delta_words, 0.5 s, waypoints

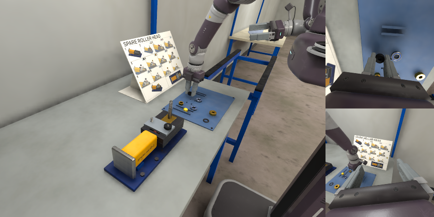R 433 131 903, -92 21 32, 26 -25 93, 94. L 166 415 804, 0 100 1, 76 1 -65, 26. Base. Camera 448, 3 54 84, 100 -6 0

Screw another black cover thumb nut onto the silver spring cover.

R left 1 near 1 tipaway 0 L left 58 up 36 near 98 ccw 31 close 10 B500500500
